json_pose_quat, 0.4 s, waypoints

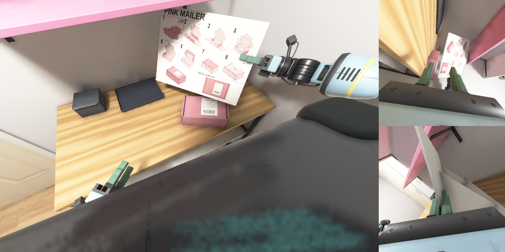R 530 -407 1065, 74 67 -1, 58 -65 -50, 3. L 345 121 900, 76 -64 -8, 7 -4 100, 40. Base. Camera 150 -27 1354, 50 -21 -84, -38 -92 0
{"right": {"position": [0.530, -0.407, 1.065], "rotation": [0.412, -0.706, -0.074, -0.571], "gripper": 0.003}, "left": {"position": [0.345, 0.121, 0.900], "rotation": [0.616, 0.665, 0.314, 0.283], "gripper": 0.040}, "base": [0.000, 0.000, 0.000]}

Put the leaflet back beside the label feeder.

{"right": {"position": [0.528, -0.299, 1.066], "rotation": [0.540, -0.659, -0.240, -0.464], "gripper": 0.000}}
